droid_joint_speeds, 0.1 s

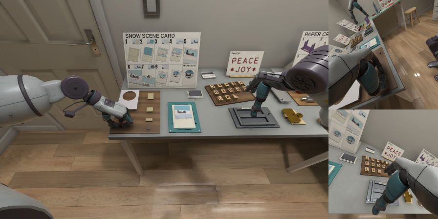R joints 77 53 -45 125 -136 90 -127, 680 -217 156, 0 0 -100, 100 0 0, 119, tips 21 -14 152, 30 130 154, 6 130 155. L joints 33 81 -24 124 99 -52 -42, 484 316 15, -5 -3 -100, -34 94 -1, 1, tips 25 -43 133, 27 -74 135, 9 -54 93. Torso joints 429. Base. Head 17 51. Camera 212 22 557, 61 18 -77, 29 -96 0

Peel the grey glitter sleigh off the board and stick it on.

[0.00, 0.00, 0.00, 0.00, 0.00, 0.00, 0.00, 0.00, 0.000, 0.000, 0.000, 0.000, 0.000, 0.000, 0.000, 0.000, 0.000, 0.01, 0.01, 0.01, 0.01, 0.01, 0.00, 0.01, 0.99, 0.000, 0.000, 0.000, 0.000, 0.000, 0.000, 0.000, 0.000, 0.000, 0.000, 0.000, 0.000, 0.00, 0.00, 0.00]
